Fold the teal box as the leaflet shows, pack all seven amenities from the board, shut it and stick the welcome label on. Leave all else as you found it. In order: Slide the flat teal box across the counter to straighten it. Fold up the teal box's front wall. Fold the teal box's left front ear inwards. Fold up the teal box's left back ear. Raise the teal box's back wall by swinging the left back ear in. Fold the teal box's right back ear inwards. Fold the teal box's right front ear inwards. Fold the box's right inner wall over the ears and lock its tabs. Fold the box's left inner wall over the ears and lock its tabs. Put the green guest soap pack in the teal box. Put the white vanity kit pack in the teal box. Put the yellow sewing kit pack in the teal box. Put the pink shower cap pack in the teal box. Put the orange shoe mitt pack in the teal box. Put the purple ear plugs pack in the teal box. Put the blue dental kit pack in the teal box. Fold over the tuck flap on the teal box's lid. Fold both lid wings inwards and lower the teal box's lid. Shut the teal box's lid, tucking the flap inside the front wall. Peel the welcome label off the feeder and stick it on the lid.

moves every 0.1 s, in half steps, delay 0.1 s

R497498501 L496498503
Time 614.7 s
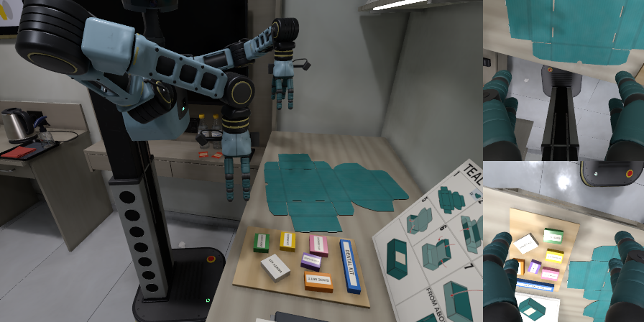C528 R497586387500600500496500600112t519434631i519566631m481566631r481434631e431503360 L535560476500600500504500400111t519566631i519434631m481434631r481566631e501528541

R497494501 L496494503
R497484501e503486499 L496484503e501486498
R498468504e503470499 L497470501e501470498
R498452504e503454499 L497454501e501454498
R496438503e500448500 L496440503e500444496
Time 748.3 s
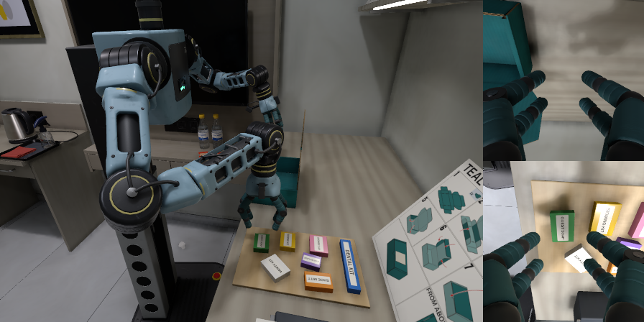C528 R512612380499599490599500485051t518466631i519534631m481533631r481467631e454565338 L535595504537593494516500599039t519528631i519472631m481472631r481528631e463558562

hold
hold
L497498501
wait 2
R496522498
R496544498500498500500
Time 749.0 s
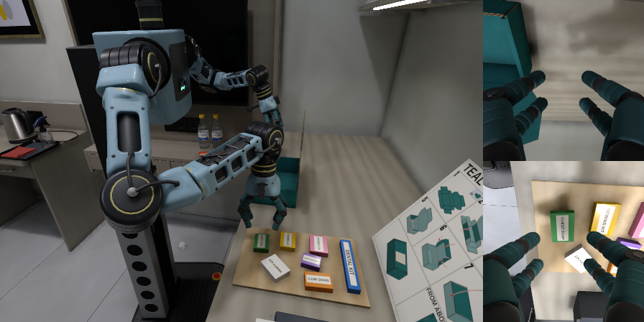C528 R512612380499599489599500486051t518466631i519534631m481533631r481467631e454565338 L535595504537593494516500599039t519528631i519472631m481472631r481528631e463558562

R495560497
R495560497
R496554498500498500500
R496546498
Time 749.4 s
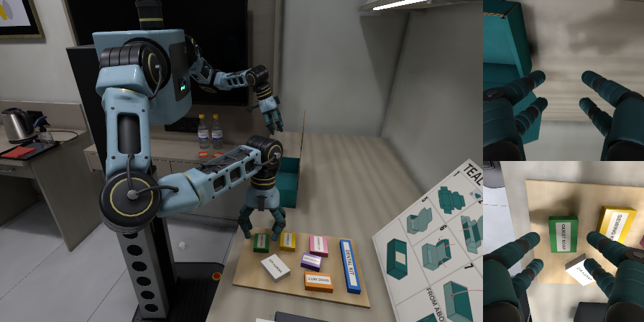C528 R512622380498599489599500486051t518466631i519534631m481533631r481467631e453566338 L535595504537593494516500599039t519528631i519472631m481472631r481528631e463558562

R497540501
R497534501
R498522499
hold
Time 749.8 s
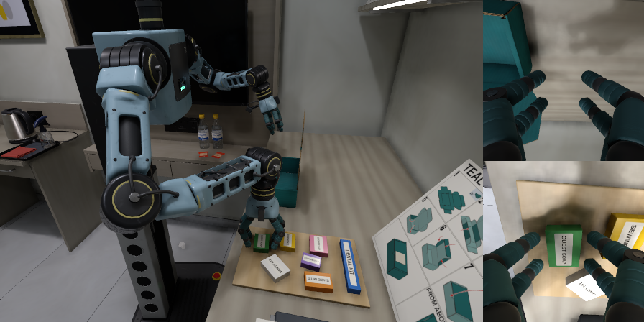C528 R512629380498599489599501487051t518466631i519534631m481533631r481467631e452568340 L535595504537593494516500599039t519528631i519472631m481472631r481528631e463558562

hold
R497500501
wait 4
R499500502
hold
hold
hold
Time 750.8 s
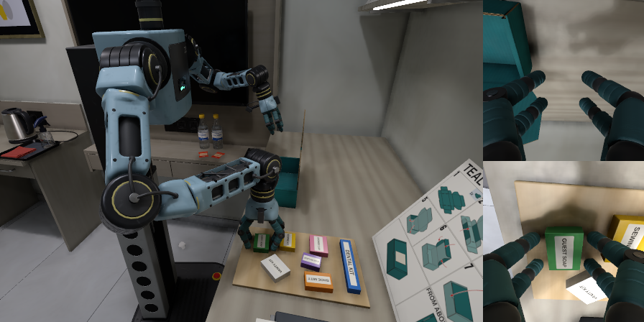C528 R512629380498599489599500487051t518466631i519534631m481533631r481467631e452568340 L535595504537593494516500599039t519528631i519472631m481472631r481528631e463558562

Rt500505500i500495500m500495500r500505500
hold
Rt500505500m500495500r500505500
Rt500505500i500495500m500495500r500505500
Rt500505500i500495500m500495500r500505500
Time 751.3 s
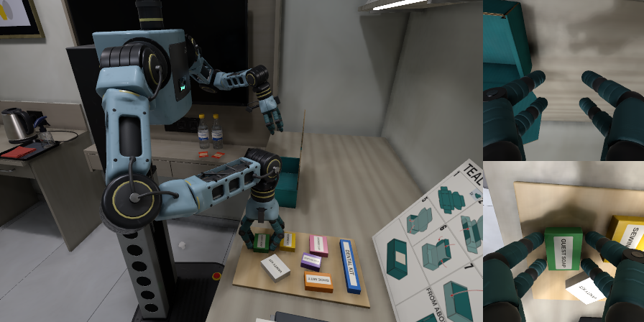C528 R512629380499599489599500487044t518471631i519532631m481529631r481471631e452568340 L535595504537593494516500599039t519528631i519472631m481472631r481528631e463558562

Rt500505500i500495500m500495500r500505500
Rt500502500i500495500m500499500r500501500
Rt500499500i500495500
Ri500495500r500499500
Ri500494500m500499500
hold
